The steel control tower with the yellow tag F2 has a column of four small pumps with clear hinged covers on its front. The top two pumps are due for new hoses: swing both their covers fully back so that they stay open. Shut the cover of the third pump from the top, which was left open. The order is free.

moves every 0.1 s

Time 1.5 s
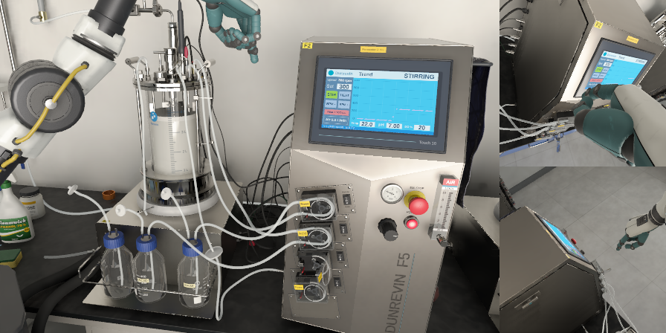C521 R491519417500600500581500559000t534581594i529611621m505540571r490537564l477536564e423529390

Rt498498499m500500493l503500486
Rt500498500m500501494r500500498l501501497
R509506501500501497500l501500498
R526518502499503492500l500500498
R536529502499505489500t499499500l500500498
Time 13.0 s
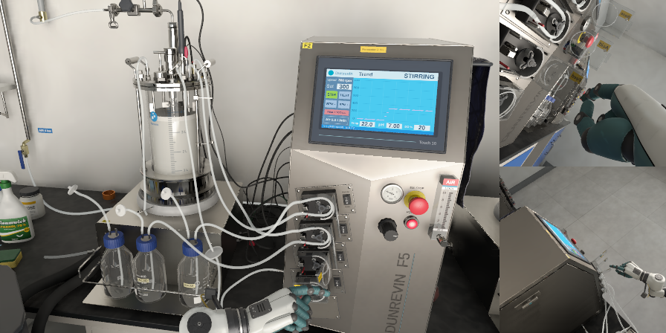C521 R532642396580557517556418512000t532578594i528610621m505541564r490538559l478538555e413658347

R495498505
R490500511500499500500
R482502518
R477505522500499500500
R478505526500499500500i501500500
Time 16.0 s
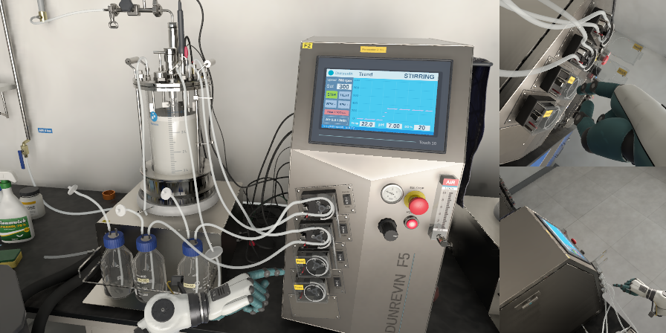C521 R510645410579557520556418513000t532578594i539613619m505541564r490538559l478538555e397667359

R463494471i491496503
R475496482i493497502
Ri495498501
R499498502
Ri498500500
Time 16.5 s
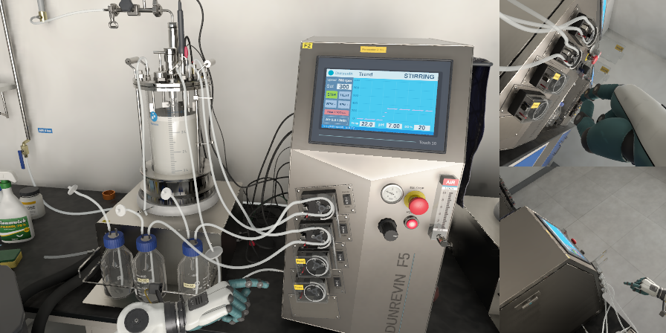C521 R501644404579558520556418514000t532578594i529610621m505541564r490538559l478538555e390668348

hold
R499499500
hold
hold
hold
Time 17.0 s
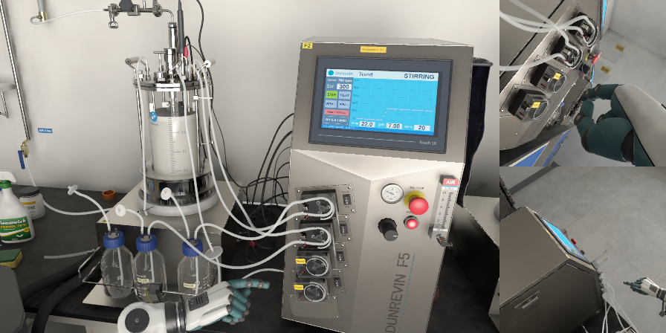C521 R502644404579558520556418514000t532578594i529610621m505541564r490538559l478538555e390668348

hold
hold
hold
hold
hold
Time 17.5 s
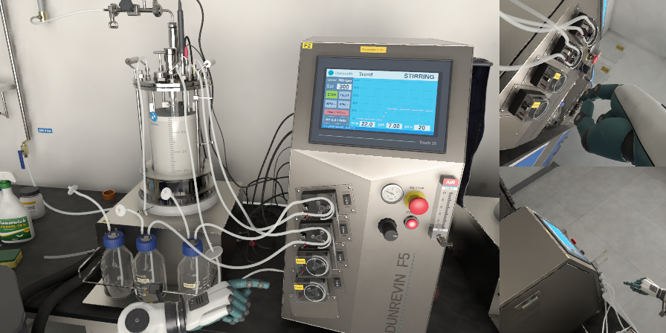C521 R502644404579558520556418514000t532578594i529610621m505541564r490538559l478538555e390668348

hold
hold
hold
hold
hold
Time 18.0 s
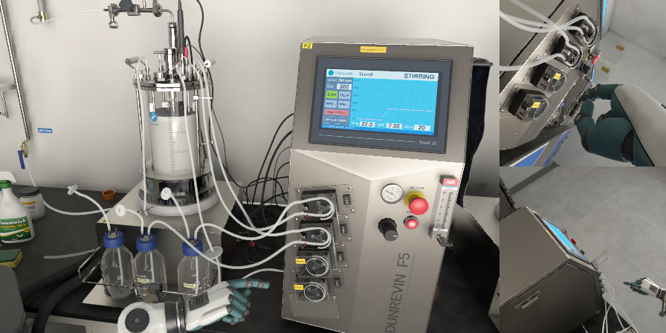C521 R502644404579558520556418514000t532578594i529610621m505541564r490538559l478538555e390668348

done
